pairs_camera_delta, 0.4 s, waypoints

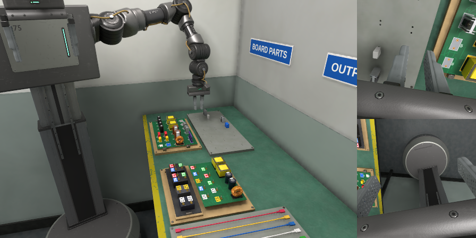R -307 -154 542, 3 91 42, -87 23 -44, 110. L 106 -63 1222, 4 91 41, -98 11 -16, 23. Base. Camera 564, -3 -91 -42

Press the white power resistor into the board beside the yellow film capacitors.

R: position x=+0 y=+1 z=+0 | L: position x=+59 y=-2 z=+69 rotation rx=+0.0 ry=-0.1 rz=+0.0 | base forward=+0 left=+0 turn_left=+0.0
